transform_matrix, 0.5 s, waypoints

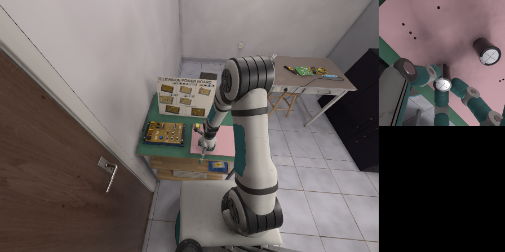R 443 67 44, 0 0 -100, -10 -99 0, 16, tips 0 -15 146, 109 -35 132, 10 14 146, -10 12 146, -107 -35 134. Base. Camera 15 186 897, 58 -1 -82, -2 -100 0
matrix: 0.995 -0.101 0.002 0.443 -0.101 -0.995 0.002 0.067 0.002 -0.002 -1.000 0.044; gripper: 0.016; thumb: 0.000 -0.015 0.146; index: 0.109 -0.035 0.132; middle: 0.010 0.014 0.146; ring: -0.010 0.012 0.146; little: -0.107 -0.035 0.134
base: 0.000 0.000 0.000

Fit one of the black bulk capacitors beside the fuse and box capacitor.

matrix: 0.995 -0.101 0.003 0.443 -0.101 -0.995 0.002 0.067 0.002 -0.002 -1.000 0.060; gripper: 0.001; thumb: 0.000 0.004 0.133; index: 0.098 -0.032 0.140; middle: -0.001 -0.002 0.135; ring: 0.003 -0.003 0.134; little: -0.101 -0.032 0.139
